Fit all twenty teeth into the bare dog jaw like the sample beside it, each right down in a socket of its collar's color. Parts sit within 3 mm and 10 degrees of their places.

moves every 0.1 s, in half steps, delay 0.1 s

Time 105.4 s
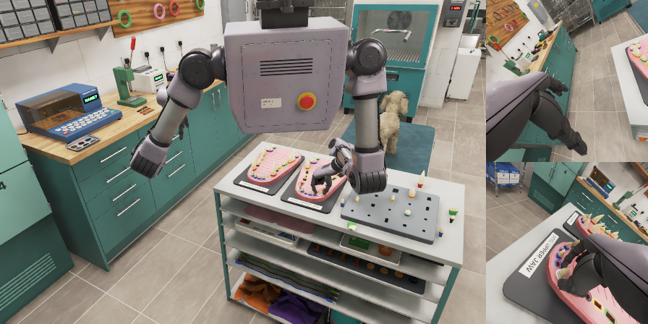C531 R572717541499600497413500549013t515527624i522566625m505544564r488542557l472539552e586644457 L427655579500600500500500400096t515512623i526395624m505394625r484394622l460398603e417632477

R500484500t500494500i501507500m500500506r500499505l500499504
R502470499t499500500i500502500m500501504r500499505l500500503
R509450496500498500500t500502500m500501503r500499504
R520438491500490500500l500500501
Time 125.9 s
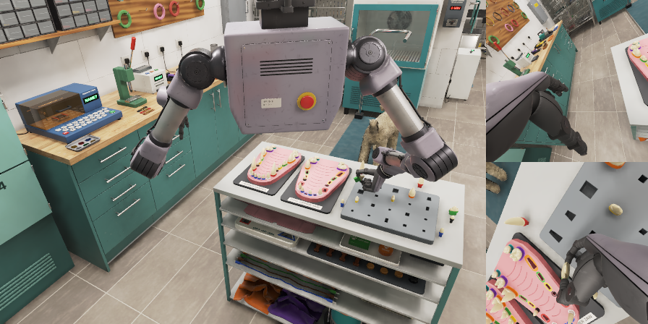C531 R613708547425536556547588505017t516524609i523567610m505544563r488543556l472540551e624627447 L427655579500600500500500400096t515512623i526395624m505394625r484394622l460398603e417632477

R478496545525470448500
R473496541523472449500
R467498540519474447500
R460498541517472444500
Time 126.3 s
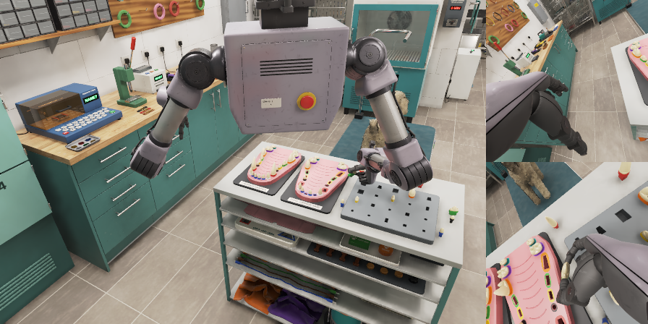C531 R609707556431555547571561534017t516524609i523567610m505544563r488543556l472540551e610636449 L427655579500600500500500400096t515512623i526395624m505394625r484394622l460398603e417632477

R451496542514472444500
R449498539509472444500
R450516530506476449500
R457530523504480460500
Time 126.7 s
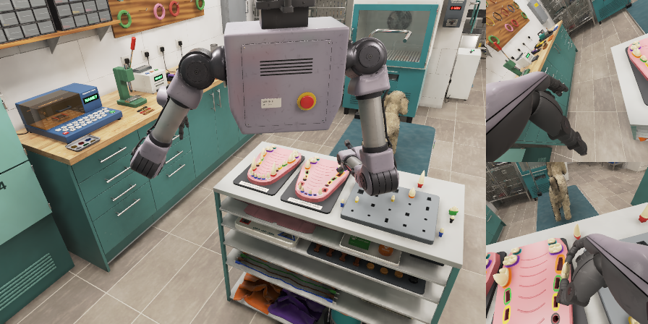C531 R600708565449576540580524555017t516524609i523567610m505544563r488543556l472540551e590643454 L427655579500600500500500400096t515512623i526395624m505394625r484394622l460398603e417632477

R473534514503488476500
R490530507500496490500
R498520501
hold
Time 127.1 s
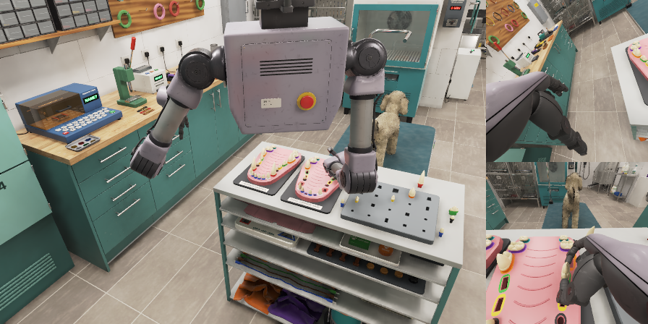C531 R594715568462585537577507563017t516524609i523567610m505544563r488543556l472540551e579645459 L427655579500600500500500400096t515512623i526395624m505394625r484394622l460398603e417632477

hold
hold
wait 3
R502504499498508494500
R500508497496514491500
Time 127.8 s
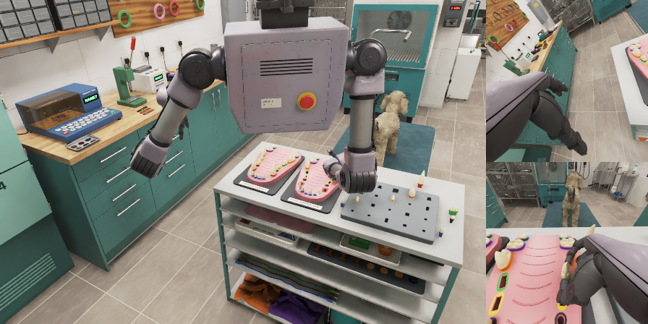C531 R594716568462585537577507563017t516524609i523567610m505544563r488543556l472540551e579645460 L427655579500600500500500400096t515512623i526395624m505394625r484394622l460398603e417632477

R499514498495510493500
R500516500
R500518500
R499516498
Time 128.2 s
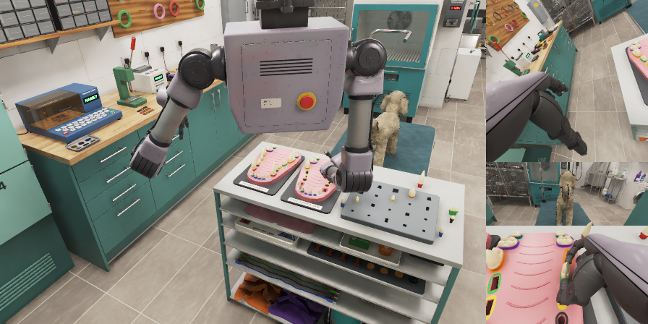C531 R594718568468587537582505558017t516524609i523567610m505544563r488543556l472540551e577646461 L427655579500600500500500400096t515512623i526395624m505394625r484394622l460398603e417632477

R500514500
R500510500
R500504500
hold
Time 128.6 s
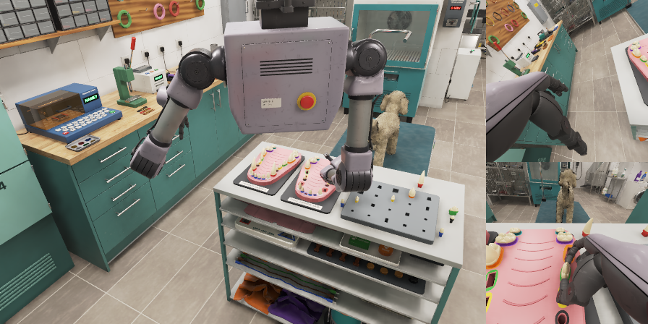C531 R594721568468587537582505558017t516524609i523567610m505544563r488543556l472540551e577646462 L427655579500600500500500400096t515512623i526395624m505394625r484394622l460398603e417632477

hold
hold
hold
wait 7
R500502500t500503499i500496498
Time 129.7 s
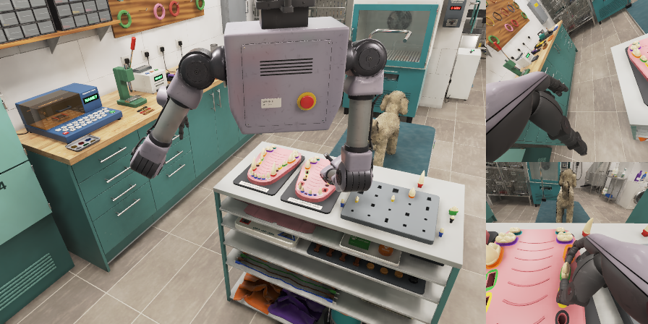C531 R594721568468587537582505558017t516524609i523567610m505544563r488543556l472540551e577646462 L427655579500600500500500400096t515512623i526395624m505394625r484394622l460398603e417632477

Rt500501500i500499500
Rt500499500i500501500
hold
Rt500498500
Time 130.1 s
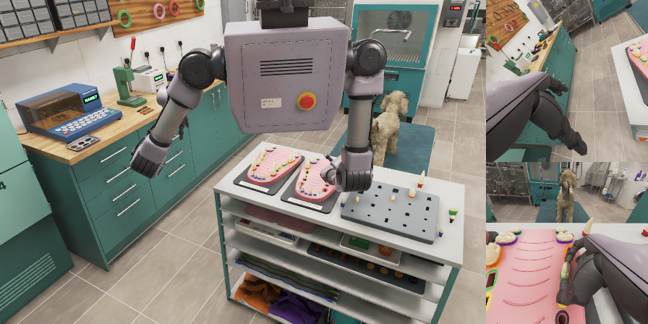C531 R594722568468587537582505558018t516523608i523569610m505544563r488543556l472540551e577646462 L427655579500600500500500400096t515512623i526395624m505394625r484394622l460398603e417632477

Rt500498500i500501500
Rt500494502i501504500
Rt500492501i501509499m500499505r500498504l500499504
R500500500t499492501m500500506r500497506
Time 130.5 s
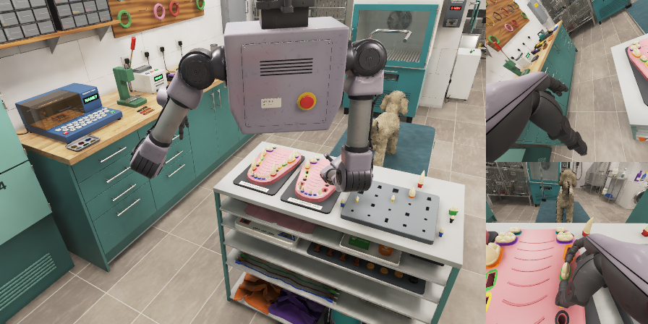C531 R594722568468587537582505558023t516520609i523571610m505544563r488543556l472540551e577646462 L427655579500600500500500400096t515512623i526395624m505394625r484394622l460398603e417632477

R499496498t499494500i501503500m500500506r500498507l500499505
R499480498t499497499m500500506r500500506l500499504
R500464500t500501499m500499505r500500504l500499504
R501458502t500504499i500499500
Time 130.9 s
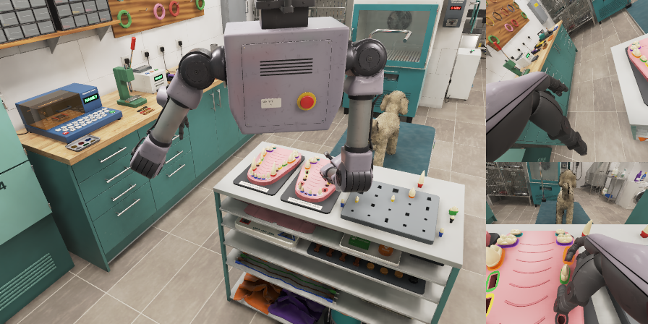C531 R594719568468587537582505558032t516513609i524576610m505544572r489540564l473538558e577646461 L427655579500600500500500400096t515512623i526395624m505394625r484394622l460398603e417632477

R500460500
R498474501t500502500
hold
R500500500
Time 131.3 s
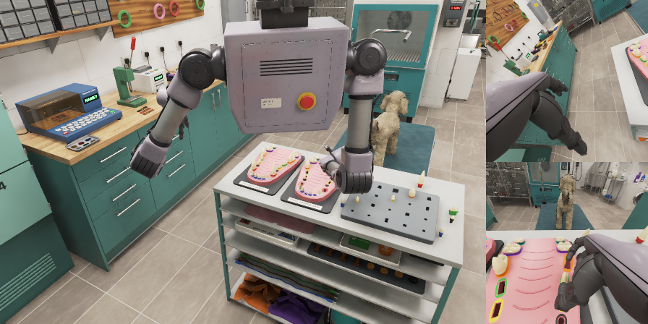C531 R594712568468587537582505558028t516517608i524576610m505543574r489540566l473538559e576645459 L427655579500600500500500400096t515512623i526395624m505394625r484394622l460398603e417632477

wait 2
Rt500499503i500503505
Rt500492511i501512513
Rt499481515i501522515
Rt500475511i502521509
Ri501515501
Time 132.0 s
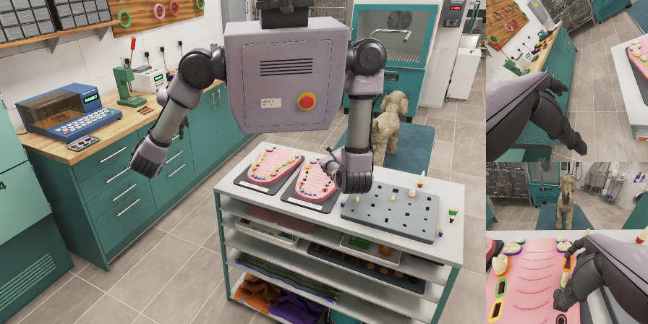C531 R594712568468587537582505558051t515503622i525595625m505543574r489540566l473538559e576645459 L427655579500600500500500400096t515512623i526395624m505394625r484394622l460398603e417632477

hold
Rt500496499
hold
R501498502t500505501i500498501
R507488503500506500500t500509501i500495501
R513476505500514500500t499511501i499492501
